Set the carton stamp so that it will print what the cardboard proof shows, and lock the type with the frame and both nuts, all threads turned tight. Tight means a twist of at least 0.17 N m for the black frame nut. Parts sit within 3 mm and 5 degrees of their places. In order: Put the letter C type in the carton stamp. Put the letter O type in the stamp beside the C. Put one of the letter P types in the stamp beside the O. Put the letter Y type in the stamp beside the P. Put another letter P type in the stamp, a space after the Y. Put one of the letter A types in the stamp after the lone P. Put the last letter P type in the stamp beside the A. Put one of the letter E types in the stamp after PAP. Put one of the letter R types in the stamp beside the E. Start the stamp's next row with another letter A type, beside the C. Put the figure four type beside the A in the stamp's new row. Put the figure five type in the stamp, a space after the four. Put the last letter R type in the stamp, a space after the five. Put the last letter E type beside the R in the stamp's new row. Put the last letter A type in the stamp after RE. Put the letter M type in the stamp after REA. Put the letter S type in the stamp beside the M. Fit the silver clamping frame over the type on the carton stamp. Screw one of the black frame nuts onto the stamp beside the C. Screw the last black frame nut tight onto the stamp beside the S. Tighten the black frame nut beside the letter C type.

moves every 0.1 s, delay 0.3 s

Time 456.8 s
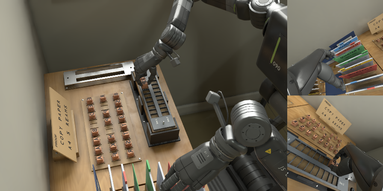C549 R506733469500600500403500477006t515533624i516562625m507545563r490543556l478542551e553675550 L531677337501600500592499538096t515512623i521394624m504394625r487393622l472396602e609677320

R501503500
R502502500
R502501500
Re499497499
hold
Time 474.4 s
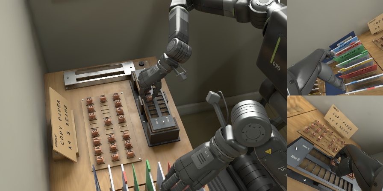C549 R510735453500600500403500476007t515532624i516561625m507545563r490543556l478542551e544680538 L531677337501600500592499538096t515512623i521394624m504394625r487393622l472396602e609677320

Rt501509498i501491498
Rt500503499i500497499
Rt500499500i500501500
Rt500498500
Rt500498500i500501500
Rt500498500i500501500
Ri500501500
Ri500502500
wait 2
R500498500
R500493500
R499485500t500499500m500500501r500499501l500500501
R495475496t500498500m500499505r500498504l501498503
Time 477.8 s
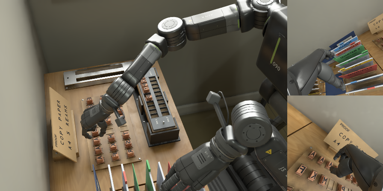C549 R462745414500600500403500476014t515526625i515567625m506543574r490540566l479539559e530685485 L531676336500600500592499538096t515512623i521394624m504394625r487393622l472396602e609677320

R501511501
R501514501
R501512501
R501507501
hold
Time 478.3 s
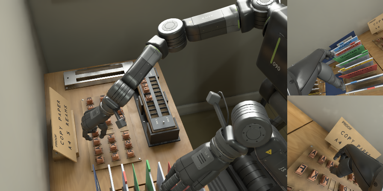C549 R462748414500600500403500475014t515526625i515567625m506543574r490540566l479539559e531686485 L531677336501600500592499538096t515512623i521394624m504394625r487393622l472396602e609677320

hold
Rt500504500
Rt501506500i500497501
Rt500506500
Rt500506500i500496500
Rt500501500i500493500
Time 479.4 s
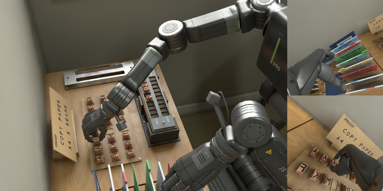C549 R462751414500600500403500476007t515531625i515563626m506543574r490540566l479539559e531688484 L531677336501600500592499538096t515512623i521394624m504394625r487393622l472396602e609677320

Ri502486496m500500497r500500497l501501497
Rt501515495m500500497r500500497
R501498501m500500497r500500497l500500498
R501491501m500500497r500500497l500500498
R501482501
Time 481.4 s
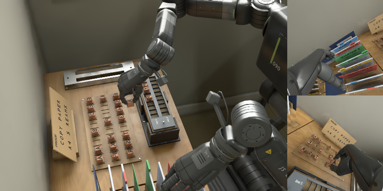C549 R495722438499600500403499476005t515533624i515563626m507545563r490543556l478542551e534675521 L531677337501600500592499538096t515512623i521394624m504394625r487393622l472396602e609677320

R520521512
R509522504
R504517501
R502509500
R502503500
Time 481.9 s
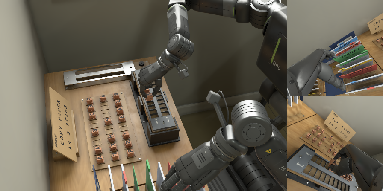C549 R511728449500600500403500476005t515533624i515563626m507545563r490543556l478542551e540677534 L531676337501600500592499538096t515512623i521394624m504394625r487393622l472396602e609677320

hold
hold
hold
R500500500
R500501499
R500502499
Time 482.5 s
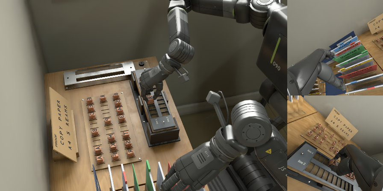C549 R511731448500600500403500476005t515533624i515563626m507545563r490543556l478542551e541679534 L531676337500600500592499538096t515512623i521394624m504394625r487393622l472396602e609677320

R500503500
R501504500
R501505500
R501505500
R501505500
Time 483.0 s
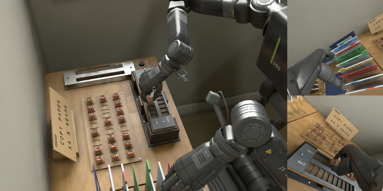C549 R511733448500600500403500476005t515533624i515563626m507545563r490543556l478542551e541679534 L531677337501600500592499538096t515512623i521394624m504394625r487393622l472396602e609677320

hold
R502501501
hold
hold
hold
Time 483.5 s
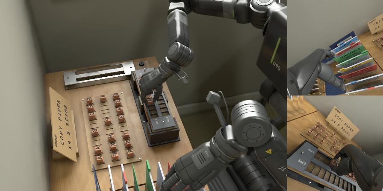C549 R511735448500600500403500476005t515533624i515562626m507545563r490543556l478542551e541680533 L531676337501600500592499538096t515512623i521394624m504394625r487393622l472396602e609677320

Rt500507498i501493498
R501500500t500501500i500499500
Rt500499500i500501500
Rt500499500i500502500
R500500501t500498500i500502500
Ri500503500
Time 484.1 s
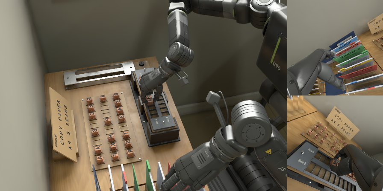C549 R511735448500600500403500476007t514532625i515563626m507545563r490543556l478542551e541680534 L531677337501600500592499538096t515512623i521394624m504394625r487393622l472396602e609677320

Rt501495500i500504500m500500502r500498503l500499503
R501499500i500504500m500499507r500497504
Ri500501500m500498508r500498506l501498506
Rt500499500m499499507l500499503
Rm499500505l500500503
Rm500500502r500500502l500500502
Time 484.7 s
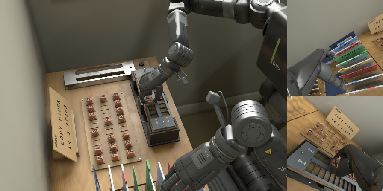C549 R511735448500600500403500476015t515526625i515568626m507544568r490541559l478541553e541680534 L531677337501600500592499538096t515512623i521394624m504394625r487393622l472396602e609677320

R501495500m500501502r500500502
R500488500r500500502
R495479499r500500502l501500501
R488472497r500500502
R474476493
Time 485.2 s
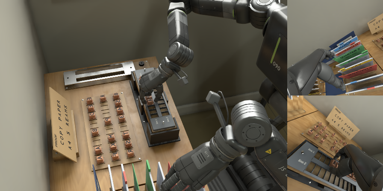C549 R511734448500600500403500476015t515526625i515568626m506543574r490540564l478540558e541680533 L531677337501600500592499538096t515512623i521394624m504394625r487393622l472396602e609677320

R458491489l500499501
R447504487
R444510486
R446513486500499501500
R448516487
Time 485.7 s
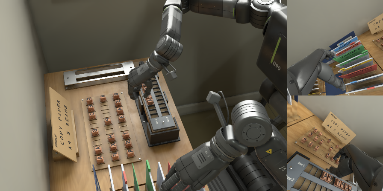C549 R498726445501600500403501476015t515526625i515568626m506544574r490540566l479539559e538677530 L531676337500600500592499538096t515512623i521394624m504394625r487393622l472396602e609677320

R457523489499499501500
R470529493
R485531496
R494527499
R500518500
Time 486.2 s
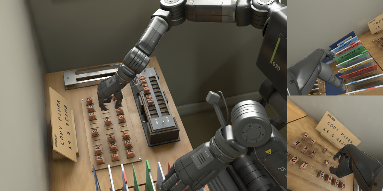C549 R473735438501600500403501475015t515526625i515568626m506544574r490540566l478539560e533680516 L531677336501600500592499538096t515512623i521394624m504394625r487393622l472396602e609677320

R501508501500500501500
hold
hold
R501506500
R500513500
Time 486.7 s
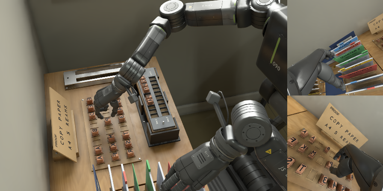C549 R470745437500600500403500475015t515526625i515568626m506544574r490540566l478539560e533685512 L531676337501600500592499538096t515512623i521394624m504394625r487393622l472396602e609677320

R500515500
R501512500
R501506499
R501502500
hold
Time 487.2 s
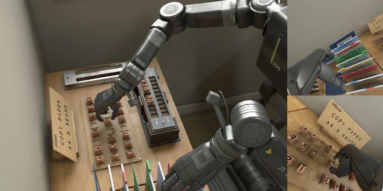C549 R470750437500600500403500475015t515526625i515568626m506544574r490540566l478539560e533686512 L531677336501600500592499538096t515512623i521394624m504394625r487393622l472396602e609677320

hold
Rt500506500i500494500
hold
Rt500506500i500493500
Rt500505500i501493500
Rt501504498i501494498
Rt501509497i502490496m500500497r500500498l501500498
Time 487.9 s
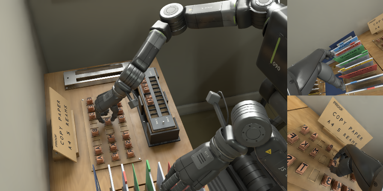C549 R470751437500600500403500475009t515530625i515564626m506544574r490540566l478539560e533687511 L531677337501600500592499538096t515512623i521394624m504394625r487393622l472396602e609677320

Rt501515495i502485494r500500497
Rt501516495i502486495m500500497l501500497
Rm500500497r500500497
Rm500500497r500500497l501500497
Rm500500497r500500497
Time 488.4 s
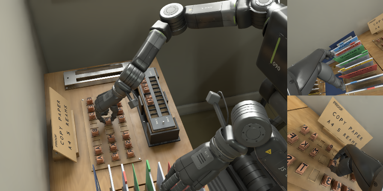C549 R470751437500600500403500475007t515531624i516561625m506544572r490540564l479539558e533687511 L531677337501600500592499538096t515512623i521394624m504394625r487393622l472396602e609677320

hold
R501494500t502514496m500500497r500500497l500500498
R501486500
R501473501
R501461501m500500497r500501498l500501499
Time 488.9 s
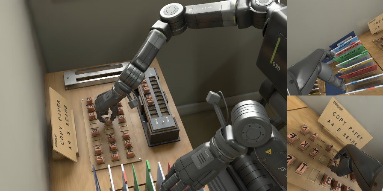C549 R470751437500600500403500475006t515532624i516561625m506544568r490540560l480539555e533687511 L531677337501600500592499538096t515512623i521394624m504394625r487393622l472396602e609677320

R506451501
R515447502
R528453504500501500500m500501498r499501499l500501499
R543466506
R554481507
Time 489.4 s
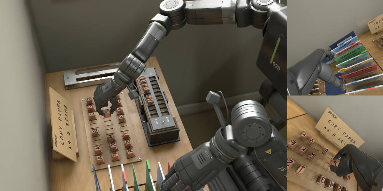C549 R471737437500600500403500475006t515531624i516561625m506544564r490541557l479540552e532681514 L531677337501600500592499538096t515512623i521394624m504394625r487393622l472396602e609677320

R558492508r500502499l500501499
R559498508500501499500
R558501508
R550507506
R534517504
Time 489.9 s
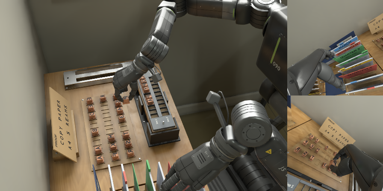C549 R491722440499600500403499476007t515531624i516561625m507545562r490542556l478541551e535676524 L531676337501600500592499538096t515512623i521394624m504394625r487393622l472396602e609677320

R519523501
R508522500
R503514500
hold
R501501500
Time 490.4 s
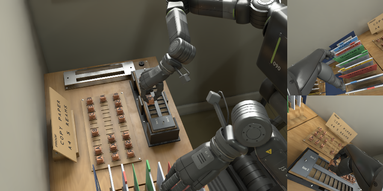C549 R512728443500600500403500477007t515531624i516561625m507545562r490543556l478542551e538679529 L531676337501600500592499538096t515512623i521394624m504394625r487393622l472396602e609677320

hold
hold
R501500500
R501501501
R501502501
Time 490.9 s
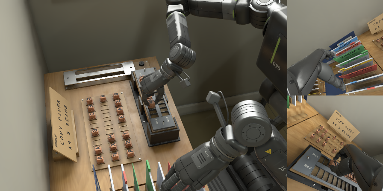C549 R512732443500600500403500477007t515531624i516561625m507545562r490543556l478542551e538680529 L531676337501600500592499538096t515512623i521394624m504394625r487393622l472396602e609677320

R501503501
R501505500
R501505500
R501504500
R501503500
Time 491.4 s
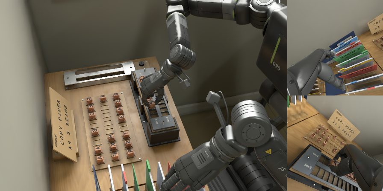C549 R512733443500600500403500477007t515531624i516561625m507545562r490543556l478542551e538681529 L531677337501600500592499538096t515512623i521394624m504394625r487393622l472396602e609677320

R501502500
R502501500
hold
hold
hold
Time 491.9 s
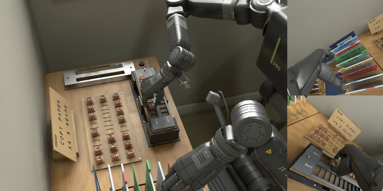C549 R512735443500600500403500477007t515531624i516561625m507545562r490543556l478542551e539682529 L531676337501600500592499538096t515512623i521394624m504394625r487393622l472396602e609677320

Rt501508498i501493498
Rt500501500i500500501
Rt500499500i500501500
R501501501t500498500i500502500
Rt500498499i500502499
Rt500497500i500503500
Rt500496500i499505500
Rt500496500i499505500
Rt500496500i499505500
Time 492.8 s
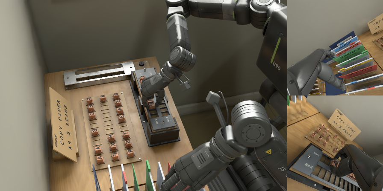C549 R512735443500600499403500477010t515529624i516562625m507545562r490543556l478542551e539682529 L531677336501600500592499538096t515512623i521394624m504394625r487393622l472396602e609677320

Ri500504500
Ri500501501
Ri500499501
R501496500i500498500
R501489500t501498501
R497479502500500501500t500500501m500499502r500499501l500499501
